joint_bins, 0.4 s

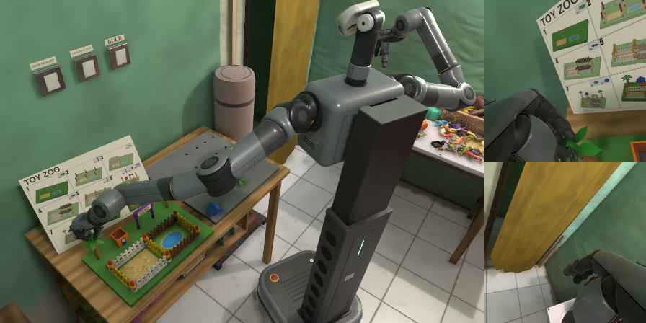R joints -28 68 66 122 -105 98 -156, 359 -451 485, 0 -1 -100, 92 -39 0, 96, tips 17 -13 122, 29 106 123, 6 107 125, -18 107 121. L joints -35 73 11 63 78 -26 17, 235 853 143, 2 2 -100, -62 -79 -3, 8, tips 17 -33 123, 24 -57 124, 6 -58 124, -14 -43 57. Torso joints 754. Base. Camera -659 782 1107, 67 -38 -64, -47 -88 3

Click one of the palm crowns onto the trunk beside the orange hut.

128 128 128 128 128 128 128 255 128 128 128 128 128 128 128 128 128 128 128 128 131 126 127 126 129 130 125 0 127 136 131 129 124 130 128 125 130 128 128 128 128 128 128 128
